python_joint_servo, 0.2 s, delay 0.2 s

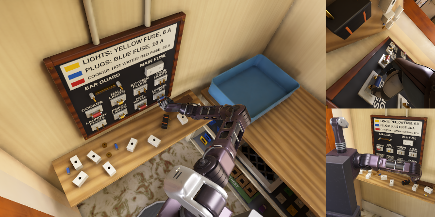R joints 40 83 -86 85 61 48 -73, 488 -439 955, 97 -26 -1, 26 97 -2, 21, tips 13 17 104, 12 62 105, 6 38 53, -8 36 47, -18 35 43. Torso joints 700. Base. Camera 95 136 1906, 31 -46 -83, -76 -65 8
arm.servo_j([0.695, 1.453, -1.501, 1.489, 1.070, 0.840, -1.275])
arm.gripper.move(0.021)
arm.move_thumb(0.013, 0.017, 0.104)
arm.move_index(0.012, 0.062, 0.105)
arm.move_middle(0.006, 0.038, 0.053)
arm.move_ring(-0.008, 0.036, 0.047)
arm.move_little(-0.018, 0.035, 0.043)
torso.move(0.700)
base.move(0.000, 0.000, 0.000)

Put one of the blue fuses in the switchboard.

arm.servo_j([0.715, 1.422, -1.490, 1.436, 1.039, 0.824, -1.231])
arm.gripper.move(0.006)
arm.move_thumb(0.017, 0.055, 0.088)
arm.move_index(0.019, 0.022, 0.085)
arm.move_ring(-0.008, 0.037, 0.047)
